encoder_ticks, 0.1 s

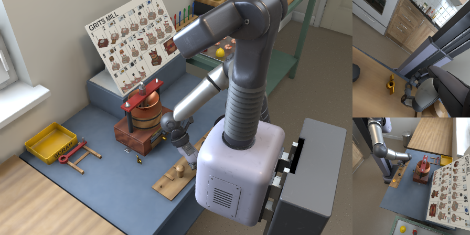R joints 71 71 64 110 -81 -75 -119, 242 -258 780, -5 -13 -99, -91 42 -1, 7, tips 14 25 91, 15 51 92, 5 36 56, -9 34 50. Torso joints 817. Base. Camera -55 506 1795, 32 -65 -69, -90 -44 -1
2860,2854,2779,3296,1131,1196,689,7,14,25,91,15,51,92,5,36,56,-9,34,50,817,0,0,2048

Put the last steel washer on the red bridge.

2866,2859,2780,3302,1133,1189,691,0,15,29,88,16,46,89,5,36,54,-9,34,50,817,0,0,2048
